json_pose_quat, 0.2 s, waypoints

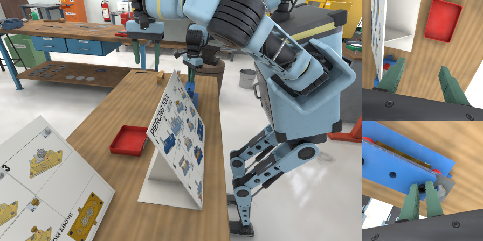R 422 -106 973, 0 0 -100, 63 -78 0, 12. L 560 220 1161, -1 0 -100, 100 1 -1, 57. Base. Camera 372 885 1380, 7 -83 -56, -99 -12 5
{"right": {"position": [0.422, -0.106, 0.973], "rotation": [0.002, -0.943, -0.332, -0.002], "gripper": 0.012}, "left": {"position": [0.560, 0.220, 1.161], "rotation": [0.002, -0.705, -0.709, 0.004], "gripper": 0.057}, "base": [0.000, 0.000, 0.000]}

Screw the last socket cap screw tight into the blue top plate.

{"right": {"position": [0.423, -0.106, 0.973], "rotation": [0.001, -0.995, -0.098, -0.002], "gripper": 0.000}}
